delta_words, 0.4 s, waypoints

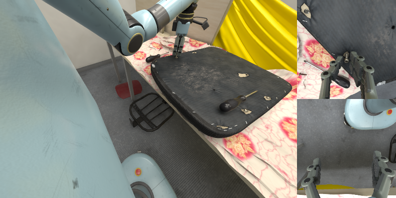R 253 361 -197, 0 100 0, -55 0 83, 104. L 158 267 539, 0 100 0, -29 0 -96, 17. Camera 1104, 0 78 62, 100 0 0

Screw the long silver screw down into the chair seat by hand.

R right 0 L down 1 ccw 31 close 9
